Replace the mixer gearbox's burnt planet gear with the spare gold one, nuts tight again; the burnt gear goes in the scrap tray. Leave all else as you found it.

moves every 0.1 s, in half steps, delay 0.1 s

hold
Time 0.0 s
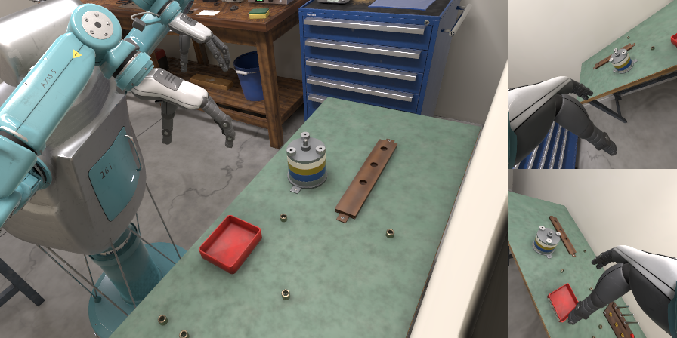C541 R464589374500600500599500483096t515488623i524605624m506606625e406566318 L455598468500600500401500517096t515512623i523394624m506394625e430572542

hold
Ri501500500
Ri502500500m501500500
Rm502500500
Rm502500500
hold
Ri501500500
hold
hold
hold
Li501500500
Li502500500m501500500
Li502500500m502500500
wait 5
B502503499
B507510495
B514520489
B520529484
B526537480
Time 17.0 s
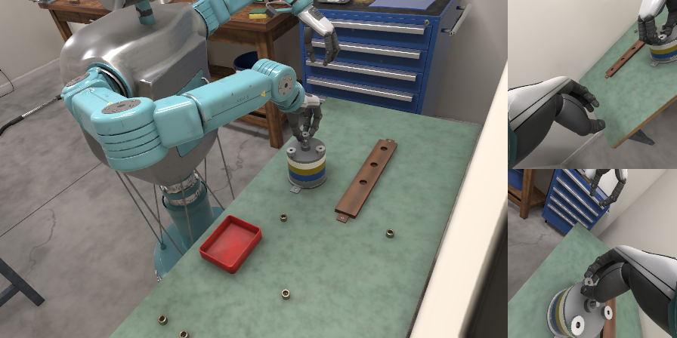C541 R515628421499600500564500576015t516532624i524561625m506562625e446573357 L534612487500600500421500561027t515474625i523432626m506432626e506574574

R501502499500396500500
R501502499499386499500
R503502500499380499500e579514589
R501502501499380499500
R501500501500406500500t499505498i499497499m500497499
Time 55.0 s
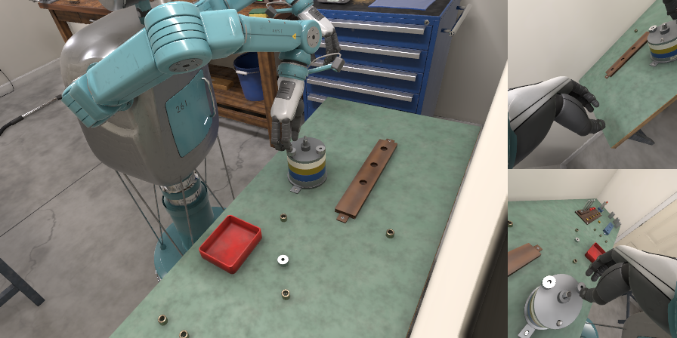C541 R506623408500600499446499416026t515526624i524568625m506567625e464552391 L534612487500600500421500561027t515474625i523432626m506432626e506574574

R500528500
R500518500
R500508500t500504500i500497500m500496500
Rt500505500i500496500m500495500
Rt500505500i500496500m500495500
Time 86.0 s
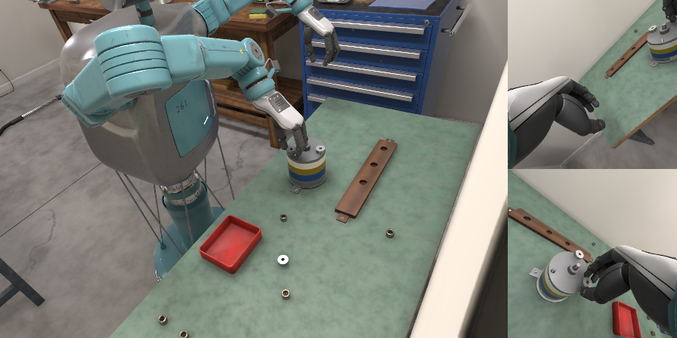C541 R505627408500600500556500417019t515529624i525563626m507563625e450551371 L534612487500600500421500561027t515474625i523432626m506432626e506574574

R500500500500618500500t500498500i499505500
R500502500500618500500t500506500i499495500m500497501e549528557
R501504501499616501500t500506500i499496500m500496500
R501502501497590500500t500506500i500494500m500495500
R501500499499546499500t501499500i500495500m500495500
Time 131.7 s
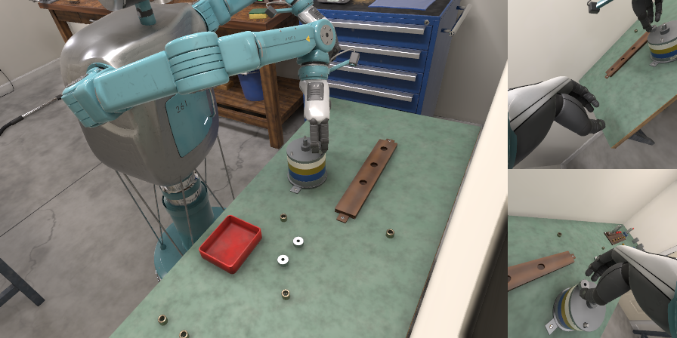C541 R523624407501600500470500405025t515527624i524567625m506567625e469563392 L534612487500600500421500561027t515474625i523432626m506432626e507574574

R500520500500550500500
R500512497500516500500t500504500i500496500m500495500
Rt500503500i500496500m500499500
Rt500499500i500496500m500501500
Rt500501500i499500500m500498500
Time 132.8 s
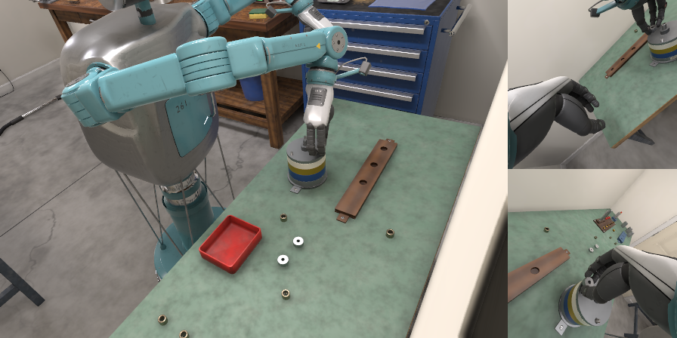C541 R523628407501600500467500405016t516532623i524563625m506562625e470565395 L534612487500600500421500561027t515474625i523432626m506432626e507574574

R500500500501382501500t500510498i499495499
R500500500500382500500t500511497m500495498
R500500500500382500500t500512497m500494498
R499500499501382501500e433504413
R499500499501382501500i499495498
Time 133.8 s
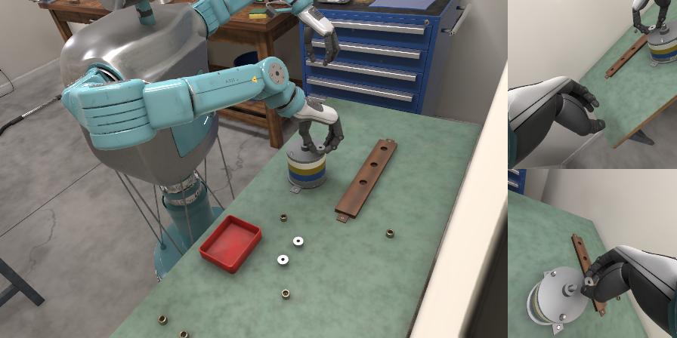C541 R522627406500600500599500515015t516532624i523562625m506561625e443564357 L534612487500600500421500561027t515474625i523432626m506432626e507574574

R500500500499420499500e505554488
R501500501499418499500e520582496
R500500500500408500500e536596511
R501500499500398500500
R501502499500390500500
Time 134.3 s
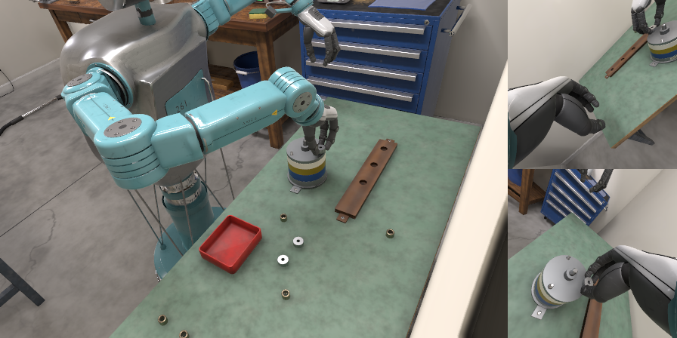C541 R522627406500600500562500579015t516532624i523562625m506561625e445581355 L534612487500600500421500561027t515474625i523432626m506432626e507574574

R500500500500386500500t499509497m500495498
R499500501500418500500t500504499i500498500m500498499
R499496501500468500500t500499500i500501500m500501500
R499490499497532500500i500502500
R499482499496584499500t500499500i500502500m500502500e441482437
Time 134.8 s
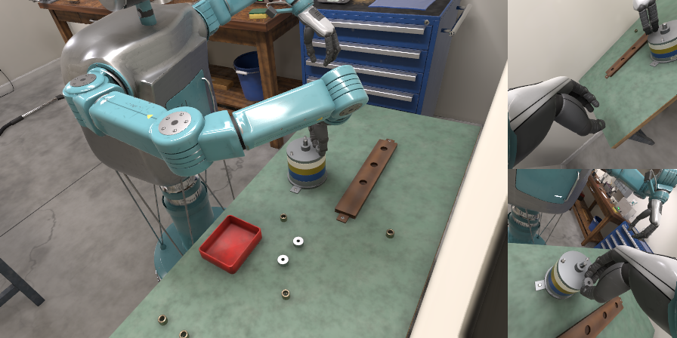C541 R522627406500600501492499600017t516530624i524563625m506562625e460587369 L534612487500600500421500561027t515474625i523432626m506432626e507574574

R499480499499606499500t500499500i500503500m500502500e422472428
R499484499501608499500t500497500i500503500m500503500e430460443
R500492500501602499500i500502500m500504500e447452463
R499496501501596499500t499498500e462450480
R497498503501592499500
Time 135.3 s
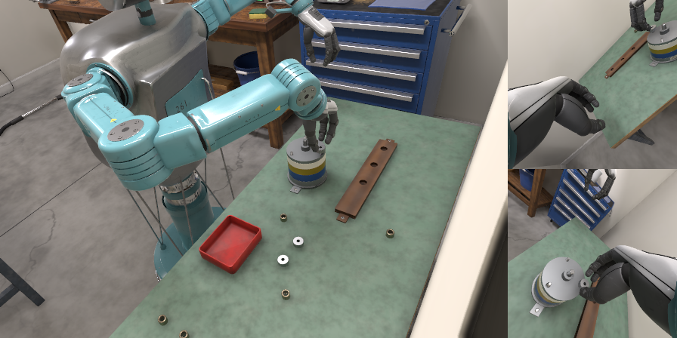C541 R522624406500600499570501572024t516528624i524566625m506566626e444579355 L534612487500600500421500561027t515474625i523432626m506432626e507574574

R499500501503592500500t499499500e496454507
R501500501503592500500
R501500501500596500500e527460530
R501500501500606500500
R501498501500616500500e562470563
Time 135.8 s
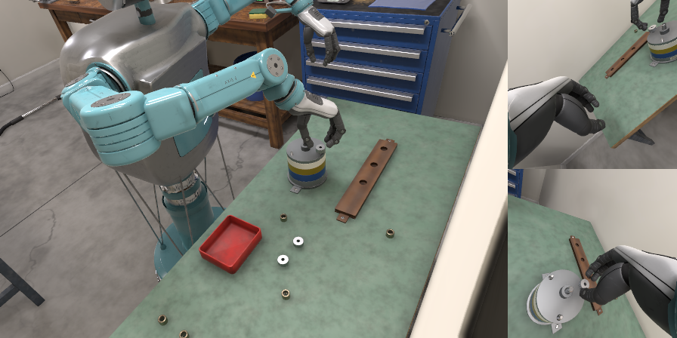C541 R522624407499600500600501496026t515527624i524567625m506567626e444567357 L534612487500600500421500561027t515474625i523432626m506432626e507574574

R501498501500620500500
R501500501500620500500e572488585
R501502501500620500500
R501502501499620501500e560508589
R499502501499618501500e554500596
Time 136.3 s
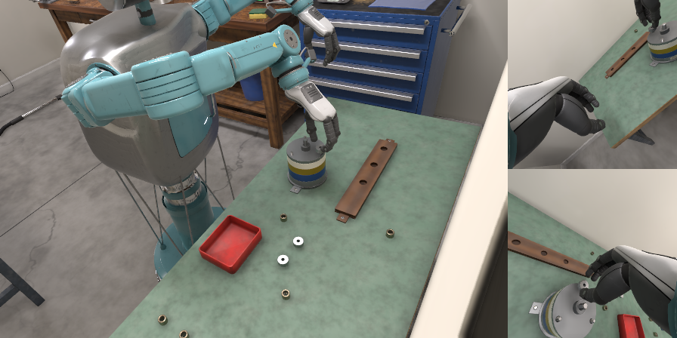C541 R523623406501600501545500411026t515527624i524567625m506567626e461563376 L534612487500600500421500561027t515474625i523432626m506432626e507574574

R499504501499618501500e544500595
R501510501500618500500
R501520501500600500500t500505500i500497501m500495500
R500522500500556500500
R500514500t500505500i500495500m500494500
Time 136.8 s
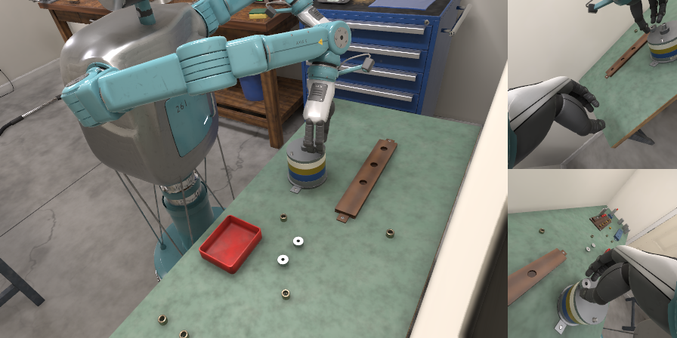C541 R523626407500600500447500415024t515528624i524566625m506566626e472569398 L534612487500600500421500561027t515474625i523432626m506432626e507574574

Rt500504500i500493500m500494500
Rt500501500i500498500m500499500
Rt500505498i500497498m500498498
Rt501510497i499495498m500496498
R500502500500498500500t501514496i499493498m500494497
R500502500500462500500
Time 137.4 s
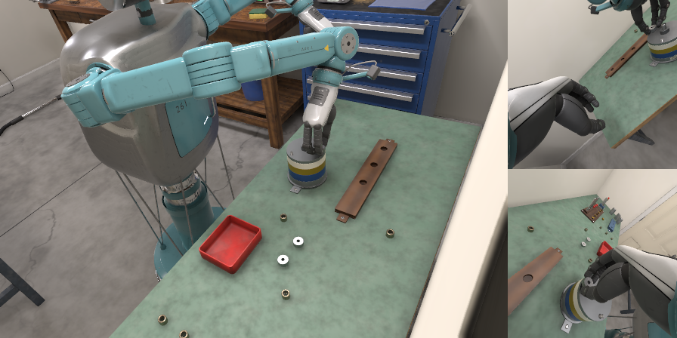C541 R523627407500600500440500420016t515531624i524562625m506562625e473571399 L534612487500600500421500561027t515474625i523432626m506432626e507574574

R500502500500416500500m500494498e478478446
R499500499501388499500
R501500499501382499500
R500502500500382500500e453472423
R500500500500382500500
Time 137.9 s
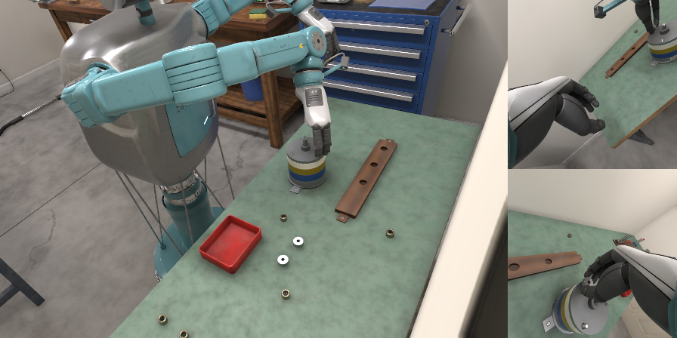C541 R522627407500600500508500400015t515532624i524561626m507561625e467565385 L534612487500600500421500561027t515474625i523432626m506432626e506574574

R500500500500382500500e438488416
R500502500501382501500
R500502500501382501500e432510420
R500502500501384501500
R500500500500392500500
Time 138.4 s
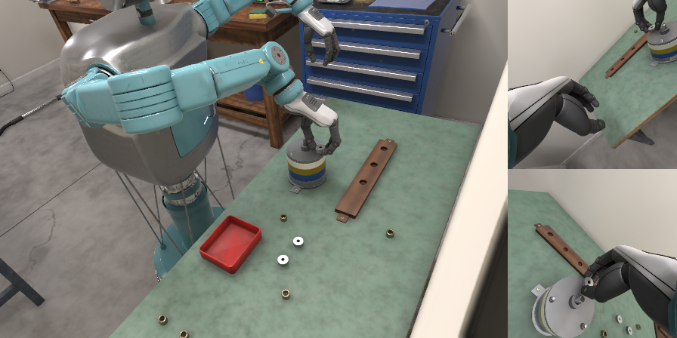C541 R522627407499600500591501459015t515532624i524562626m507561625e450563364 L534612487500600500421500561027t515474625i523432626m506432626e507574574

R500502500501406499500
R500502500501414499500
R500500500500416500500
R500502500500416500500
R501500501500414500500e520570502
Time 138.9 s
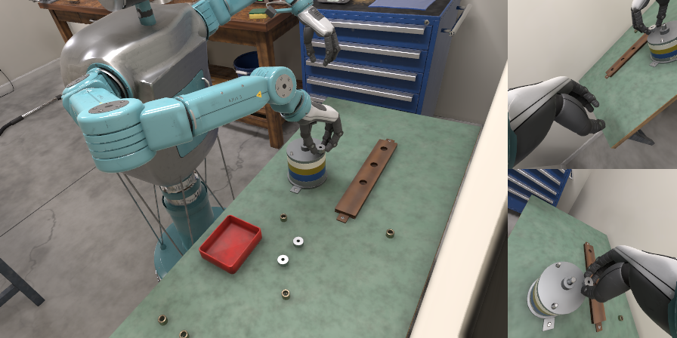C541 R522627406500600500590500543015t515532624i524562626m507561626e442571355 L534612487500600500421500561027t515474625i523432626m506432626e507574574

R500500500500406500500e538586518
R500502500500396500500
R500502500499388499500
R500502500499388499500t502510497i499494498m500495498
R500500500500424500500t501504499i499498499m500498499
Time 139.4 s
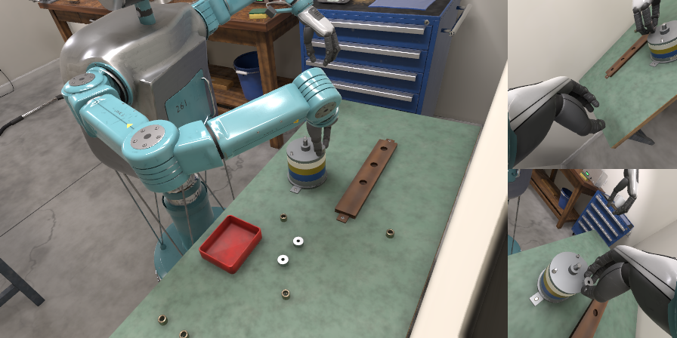C541 R522627406500600500524500597015t515532624i524562626m507561626e453587362 L534612487500600500421500561027t515474625i523432626m506432626e506574574

R499496501499474501500t500499500i500501500m500501500
R499488499497538500500i500502500m500502500
R499482499497588500500t499499500i500502500m500502500e435486432
R497482497499608499500t500499500i500503500m500503500e423476427
R499486499499608499500t500496500i500505500m500505500e430468443
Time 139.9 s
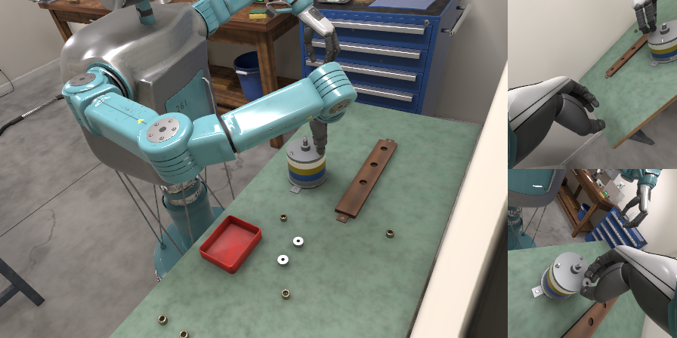C541 R522625406499600499522501598019t515530624i524564626m507563625e454586363 L534612487500600500421500561027t515474625i523432626m506432626e506574574

R500492500501602499500t500497500i500504500m500504500e444462461
R500496503501594499500i500502500e463462478
R499498501501592499500
R499500501501592499500
R500500500501594499500i500499500
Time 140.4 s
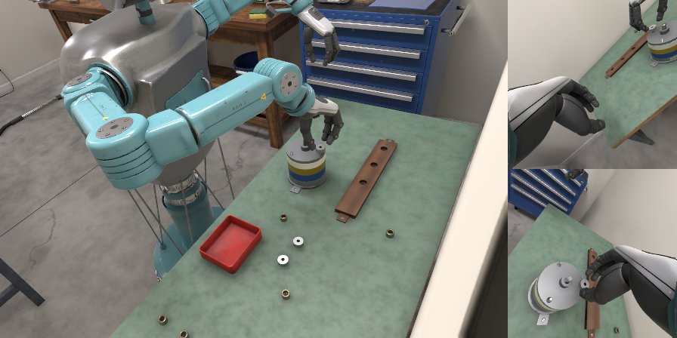C541 R522623406499600499590501544026t515527624i524568626m507568626e442577354 L534612487500600500421500561027t515474625i523432626m506432626e506574574

R501500501503602500500
R503500503500610500500
R503498503500616500500
R501498501500620500500
R500500500500620500500e570484584
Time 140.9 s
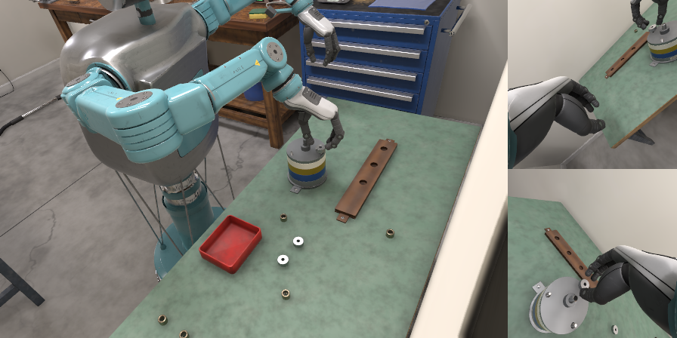C541 R522623407499600500588501453026t515527624i524567626m507568626e452571363 L534612487500600500421500561027t515474625i523432626m506432626e507574574

R501502501499620501500e562466595
R501500501499620501500e554456604
R499500501499620501500e546460608
R500506500500618500500e541488598
R503512500499618499500
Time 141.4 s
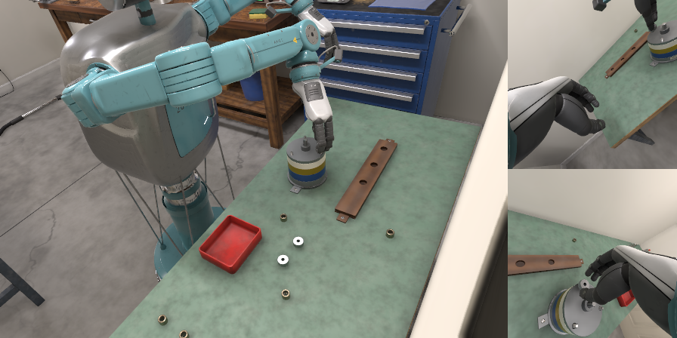C541 R522624407500600501499501400026t515527624i524567626m507568626e467563387 L534612487500600500421500561027t515474625i523432626m506432626e507574574

R501520501500592500500t500505500i500494500m500494500
R500518500500546500500
R499510499t500505500i500494500m500494500
Rt500505500i500498500m500499500
R500504500t500505499i499497499m500498499
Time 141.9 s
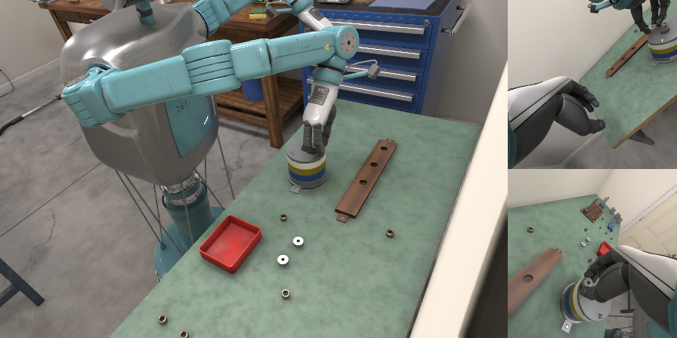C541 R522627407500600500440500420017t515530625i524562626m507563626e473570399 L534612487500600500421500561027t515474625i523432626m506432626e507574574

Rt501509497i499495498m499496498
Rt501513495i498493497m499494497
R500502500500492500500
R500502500500452500500t501513496i499493498m500494498e491494468
R500502500500410500500
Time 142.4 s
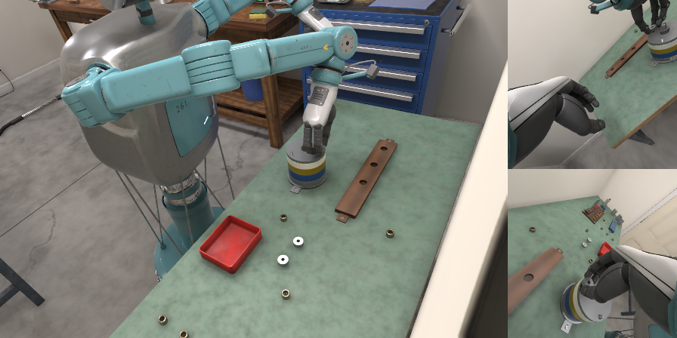C541 R523627407500600500445500416015t516532624i524561625m506561625e473570399 L534612487500600500421500561027t515474625i523432626m506432626e507574574

R500500500500386500500
R500500500500380500500
R500502500500382500500e448470419
R499502499501382501500
R499500499501382501500
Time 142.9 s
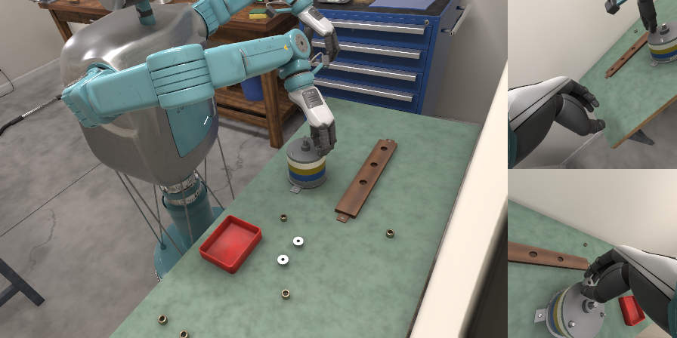C541 R522627407500600500543500410014t516532624i524561625m506561625e463563381 L534612487500600500421500561027t515474625i523432626m506432626e507574574

R499500499501382501500e431504415
R499502499500382500500
R500502500500384500500
R500500500503396500500e450526451
R499500499503408500500t499512497
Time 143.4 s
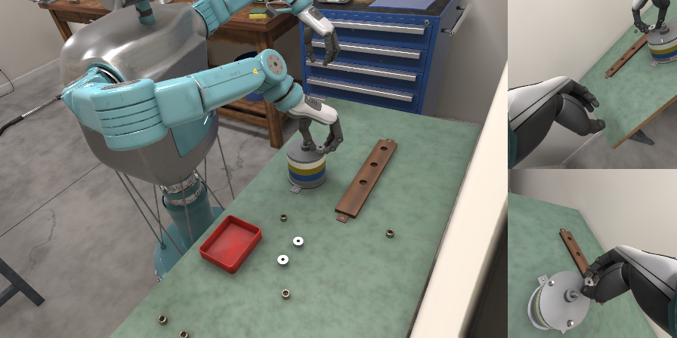C541 R522627407499600499600500493014t516532624i524561625m506561625e447565360 L534612487500600500421500561027t515474625i523432626m506432626e506574574

R500500500500414500500
R501500499500418500500
R501500499500418500500
R501500499500414500500e526580504
R501502499500404500500e541590520
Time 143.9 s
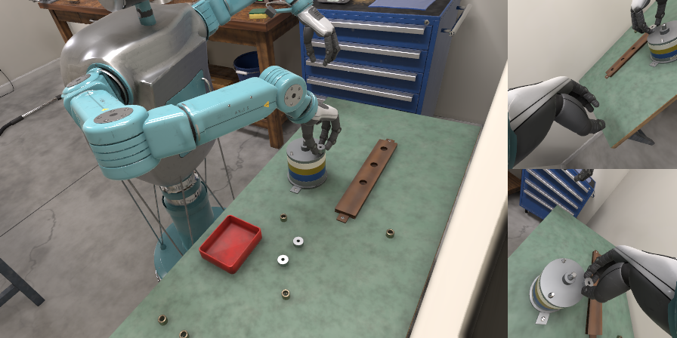C541 R522627406500600500576501564014t514532624i524561625m506562625e442574354 L534612487500600500421500561027t515474625i523432626m506432626e507574574

R500504497500394500500t502513496
R501500499499386499500
R501500501500394500500
R501500501500434500500
R500500500
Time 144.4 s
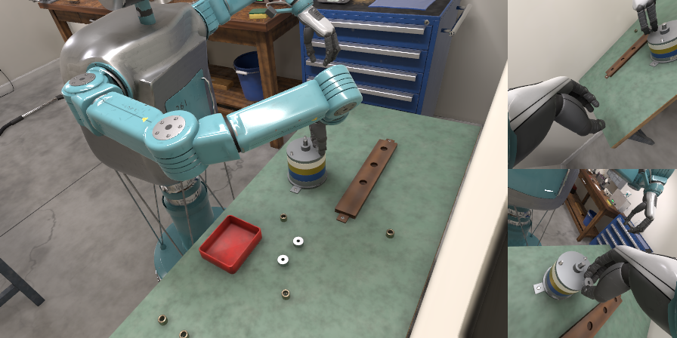C541 R522627407499600501496499600014t514532624i524560625m506561625e458587367 L534612487500600500421500561027t515474625i523432626m506432626e506574574

R499500499499496499500
hold
hold
hold
R500498500
R501496499
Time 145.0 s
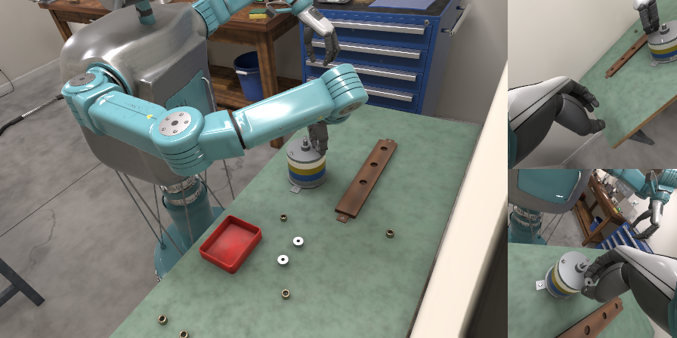C541 R522627406500600501491499600014t514532624i524561625m506561625e460587369 L534612487500600500421500561027t515474625i523432626m506432626e506574574

R501494499
R500490500
R500486500
R500484500
R500484500
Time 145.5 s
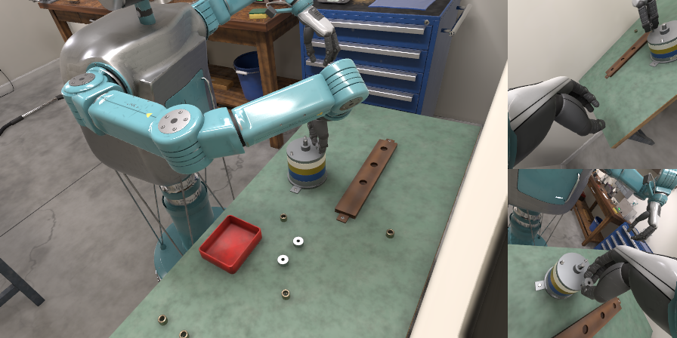C541 R522625406500600500491500600014t514532624i524561625m506561625e460586369 L534612487500600500421500561027t515474625i523432626m506432626e506574574

R500488500
hold
R500498500
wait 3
Rt503513496i498493498
hold
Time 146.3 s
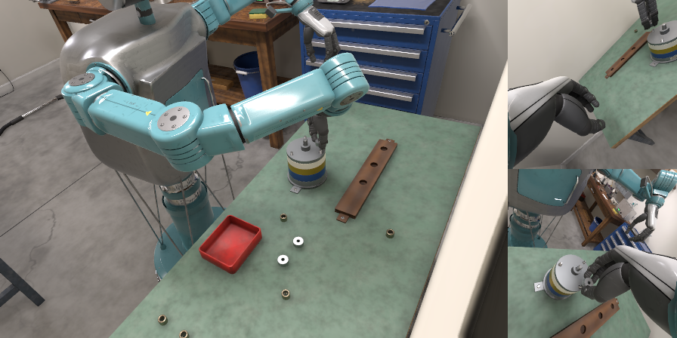C541 R522622406500600500491500600014t514532624i524561625m506561625e460585370 L534612487500600500421500561027t515474625i523432626m506432626e506574574

hold
R498486496497508500500
R497474489497518500500
R492476476500536500500e462484458
R485486463500556500500
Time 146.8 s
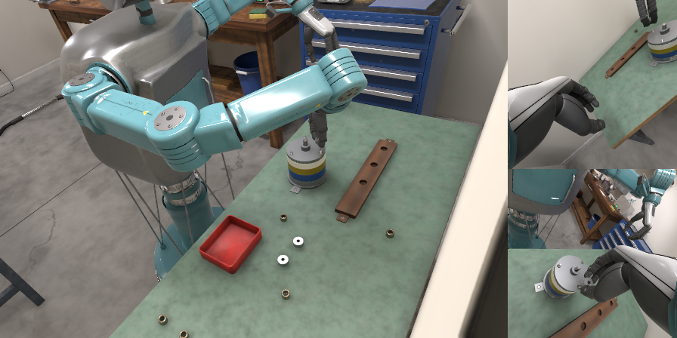C541 R522620405500600499497501600015t516532624i524561626m506561625e459584368 L534612487500600500421500561027t515474625i523432626m506432626e506574574

R482494452500572500500
R481500446501580499500
R480506445501584499500
R480510445501584501500e416488453
R480516445501584501500t500513496e423482463
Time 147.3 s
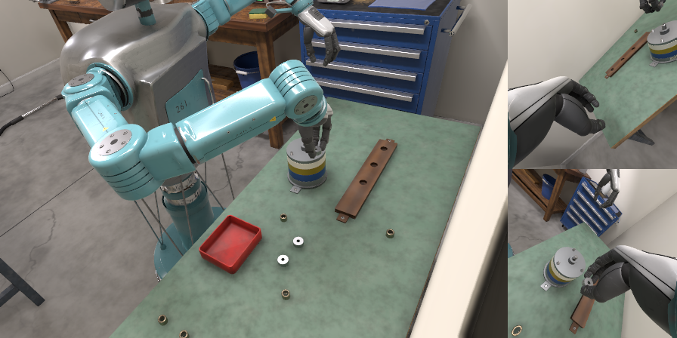C541 R518619393500600499557501582015t516532624i524561626m506561625e439582352 L534612487500600500421500561027t515474625i523432626m506432626e506574574

R480522445500584500500e432490471
R480530447500582500500e444496479
R481540449501580499500
R484554451501576499500
R485570457501568501500
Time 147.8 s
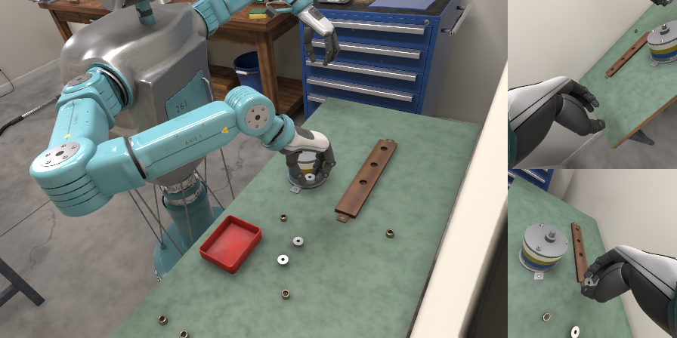C541 R513626378500600500598500521014t515532624i524561626m506562625e423580344 L534612487500600500421500561027t515474625i523432626m506432626e506574574

R490578467500550500500
R493580478500534500500
R495566490500518500500
R498550496500508500500
R500534500
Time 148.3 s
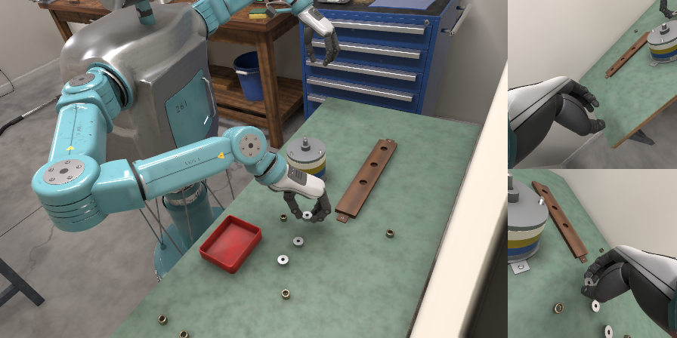C541 R510645371499600501598501480014t515532624i524561626m506562625e420587344 L534612487500600500421500561027t515474625i523432626m506432626e507574574

R500524500e504502501
R500512500
hold
hold
Rt501506498i499496499m500497499
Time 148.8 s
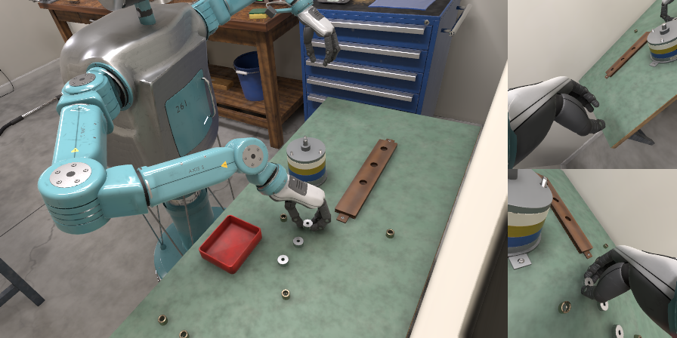C541 R510650371500600500598500479014t515532624i524561626m506562625e421589344 L534612487500600500421500561027t515474625i523432626m506432626e507574574

R500500500t501500500i500499500m500499500
Rt500499500i500501500m500501500
Rt500499500i500502500m500502500
Rt500499500i500503500m500503500
Rt500498500i500503500m500503500
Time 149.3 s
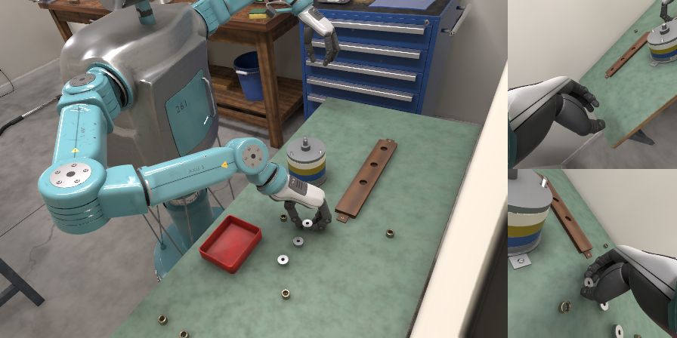C541 R510650371499600500598501479019t515529624i524563626m506563626e421589344 L534612487500600500421500561027t515474625i523432626m506432626e507574574

Rt500495500i500505500m500505500
Rt500496500
Rm500502500
hold
R500490500 L498500490500502500500
R500472500 L493502475500504500500
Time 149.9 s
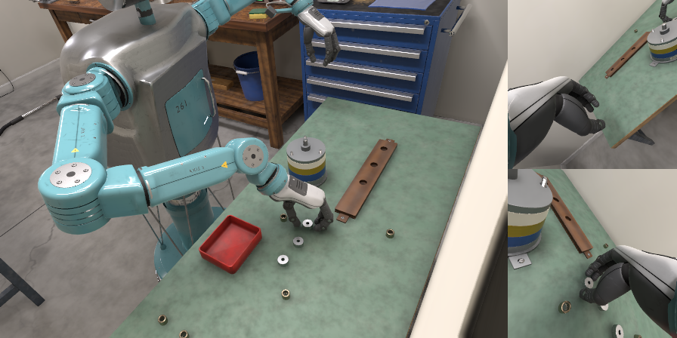C541 R510650371499600500598501479028t515525624i524568626m506568626e421589344 L534612487500600500421500561027t515474625i523432626m506432626e507574574

R499448499 L486504450500508500500
R497426497 L480506426500514500500
R485406492500498500500 L475508405500518500500e543484418
R471390488 L471508391500520500500e543480407
R448392478500496500500 L469508384500522500500e538482397
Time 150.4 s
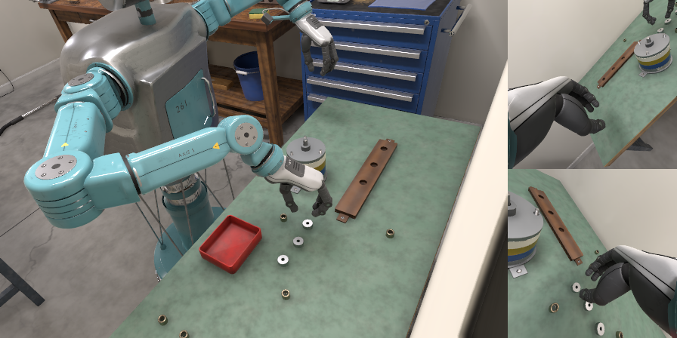C541 R509635370500600500598500480028t515525624i524568626m506568626e418583343 L530613472500600500427500568027t515474625i523432626m506432626e514572562

R424404468500494500500 L468508383499522499500e531488393
R410430460500494500500 L468510383499520499500
R407458460499494501500 L468510383500520500500
R421480465500494503500 L469510384500522500500
R443492474 L469510384497522500500e498504391
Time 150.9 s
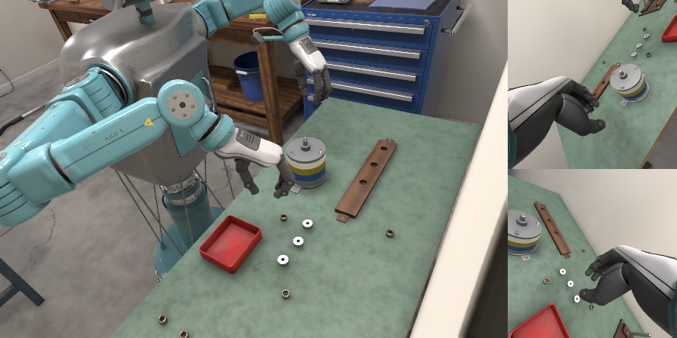C541 R489613362500600500599500484028t515525624i524568626m506568626e398579341 L522615441500600501441499581027t515474625i523432626m506432626e522569532

R467498486501498501500 L471510391497520500500e491504401
R487500494500498500500 L475514405499518499500e488510414
L482520430499514499500e489514437
L489524458497508500500
L496522480
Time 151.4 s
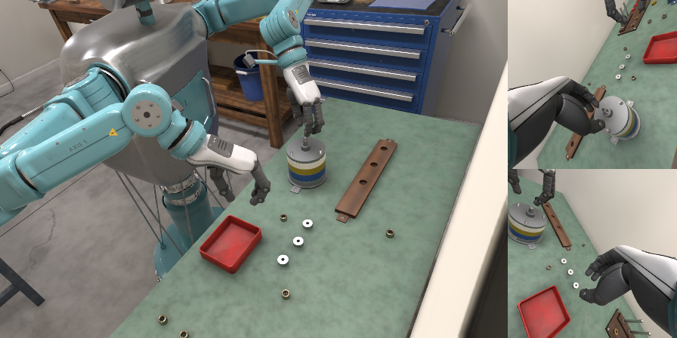C541 R481612358500600500599500487028t515525624i524568626m506568626e389581342 L515619414500600501456500590027t515474625i523432626m506432626e520571508

hold
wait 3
L500500500
hold
L501502501
hold
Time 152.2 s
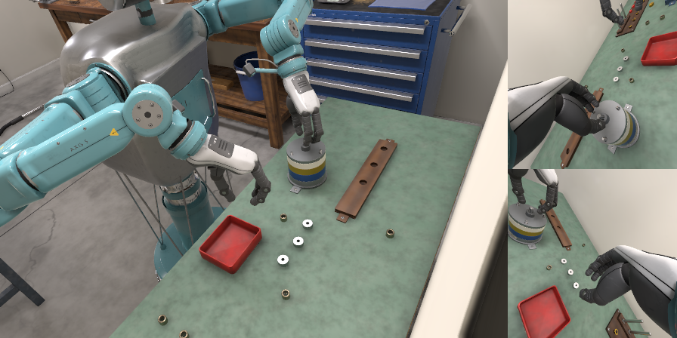C541 R481612358500600500599500487028t515525624i524568626m506568626e389581342 L514622412500600500457500590027t515474625i523432626m506432626e520573506

hold
hold
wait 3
L500514500501502499500
L500528500
L500530500
